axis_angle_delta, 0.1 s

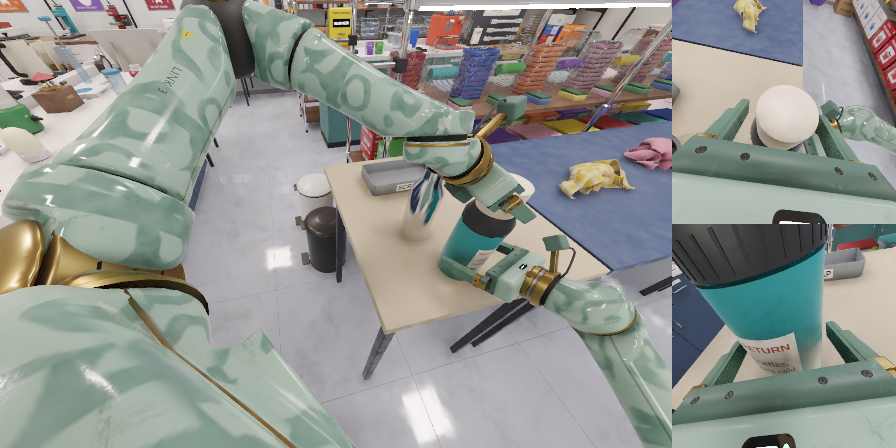R 591 49 65, 25 92 -32, 97 -26 0, 110. L 596 46 218, 65 -49 -58, -60 -80 0, 92. Base. Camera 172 55 467, 51 47 -72, 68 -74 0

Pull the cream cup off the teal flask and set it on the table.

right position: 0.0 -0.1 0.0; rotation: -0.73 -0.66 -0.18 0.3
left position: 0.0 0.0 0.0; rotation: -0.63 -0.73 0.25 0.1
base: 0.0 0.0 0.0
